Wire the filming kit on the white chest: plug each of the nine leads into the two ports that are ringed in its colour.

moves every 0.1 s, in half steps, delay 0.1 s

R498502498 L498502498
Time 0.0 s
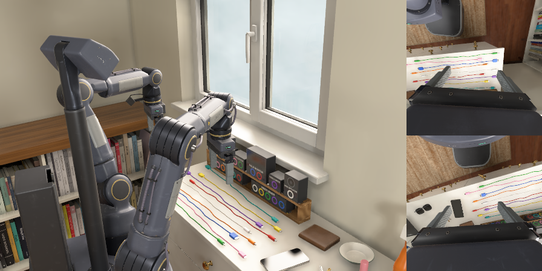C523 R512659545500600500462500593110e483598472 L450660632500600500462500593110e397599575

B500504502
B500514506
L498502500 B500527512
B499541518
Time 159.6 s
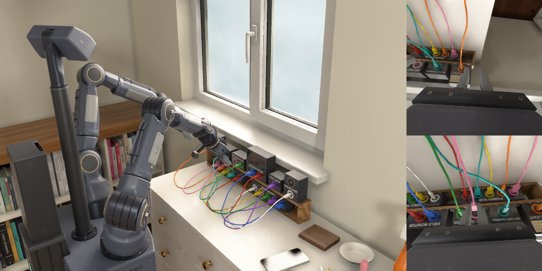C523 R522706657546584529446500584013e461618581 L477689697546584530446500584024e387604650

L494498504
hold
hold
hold
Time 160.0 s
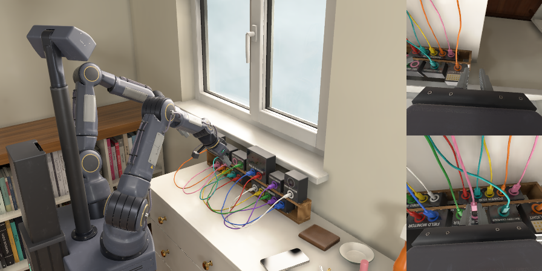C523 R522706657546584529446500584013e461618581 L475689699546584530445500584024e386604650

hold
hold
R498500496
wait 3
R512500505
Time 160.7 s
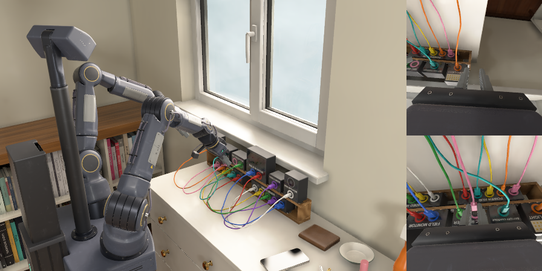C523 R522706657546584529446500584013e461618580 L475689699546584530445500584024e386604650

R523500513
R523502513502500500500
R514500507
R510500503502498498500
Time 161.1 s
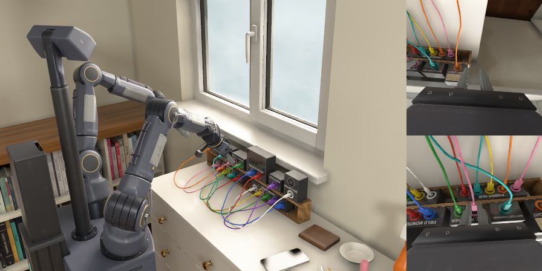C523 R526706660545584530446500584013e464621582 L476689699546584530445500584024e386604650

R512498505
R514498507502500496500
R519498509
R519496509504500496500
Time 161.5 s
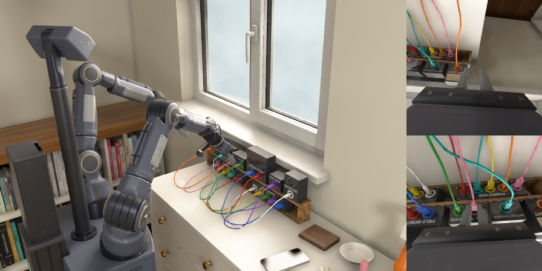C523 R527706660546584529445500584013e465622583 L475688699546584530445500584024e387604650

R521496511
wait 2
R521496511
hold
R519496509
R508498503
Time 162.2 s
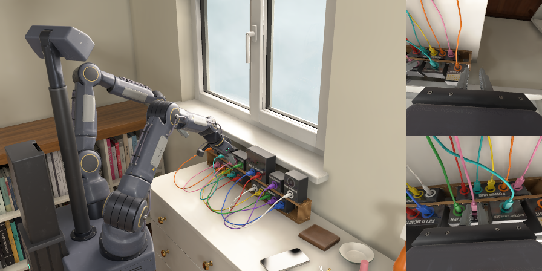C523 R527706660545584529445500584013e466622583 L475688698546584530445500584024e387604650

R498500496504500498500
R496500494
hold
hold
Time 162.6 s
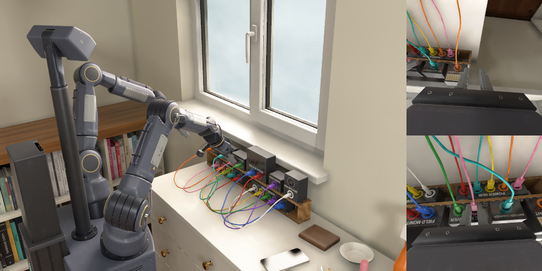C523 R527706660546584530445499584013e465621582 L476689699546584529445500584024e387604650

R496500496500500500510
R496500496500500500507
hold
hold
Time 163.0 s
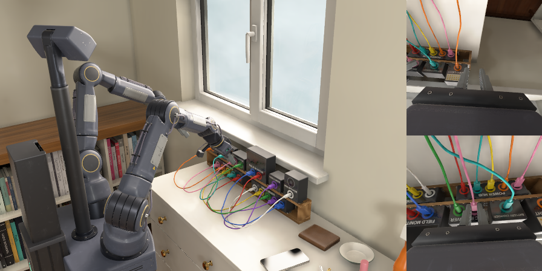C523 R527706660546583530445500584018e464621582 L476689699546584530445500584024e386604650

hold
hold
R500498496
R493486490
R485472483
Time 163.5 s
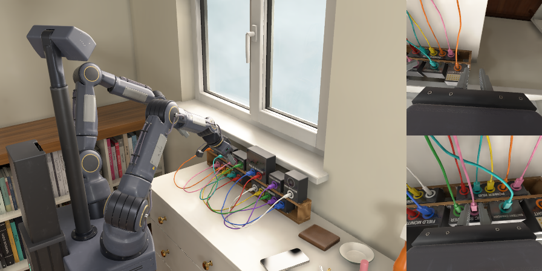C523 R526705660546584530445500584020e464620581 L476689699546584530445500584024e386604650

R485464459
R492464434
R501468418
R508472407
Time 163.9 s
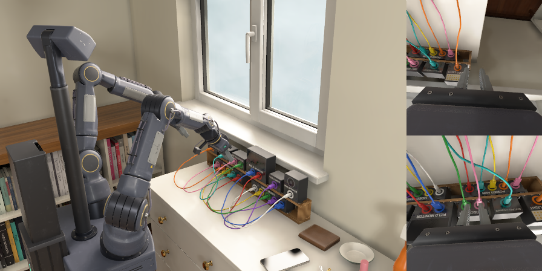C523 R524697650546583531445499584020e461611571 L475689699546584530446500584024e386604650

R512476405
R512476403
R510476407
R509478411498500500500
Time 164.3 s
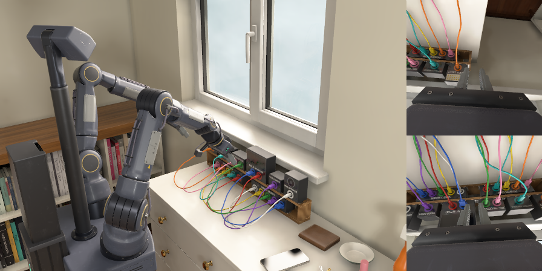C523 R526692633546583531445499584020e461604559 L476689699546584530446500584024e386604650

R506484432
R505490456
R503496478
hold
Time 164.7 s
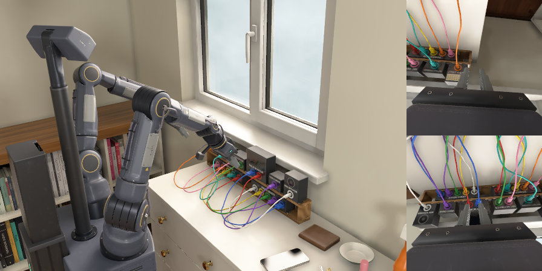C523 R528688618546584530445500584020e461600546 L476689699546584530445500584024e387604650

hold
hold
hold
hold
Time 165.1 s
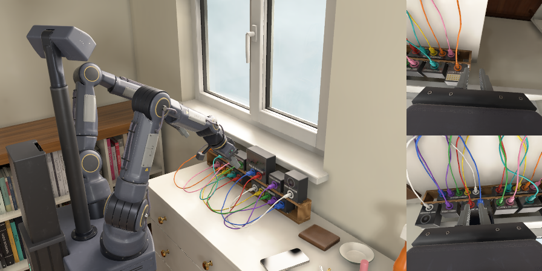C523 R528688618546584530445500584020e461600546 L476689699546584530445500584024e387604650

hold
hold
hold
hold
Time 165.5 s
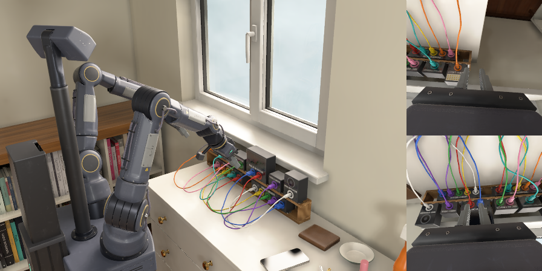C523 R528688618546584530445500584020e461600546 L476689699546584530445500584024e387604650

done
